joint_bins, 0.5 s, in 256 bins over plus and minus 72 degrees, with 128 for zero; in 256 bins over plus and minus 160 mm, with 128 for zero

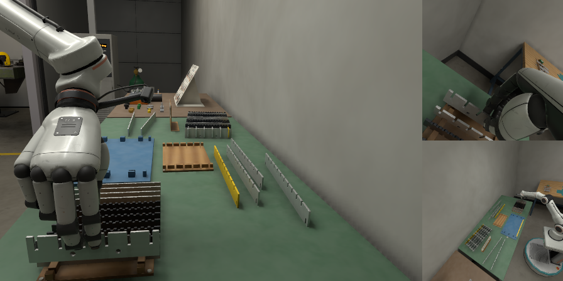R joints 46 48 66 -59 57 64, 525 -641 75, 0 -5 -100, -19 -98 5, 0, tips 22 57 176, 33 77 178, 9 77 177, -14 60 79, -31 59 72. Torso joints 524. Base. Camera 553 -1104 344, 33 91 -26, 94 -34 2

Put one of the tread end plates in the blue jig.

118 110 151 122 133 138 0 128 128 128 128 128 128 128 128 128 128 128 128 128 128 128 128 128 128 128
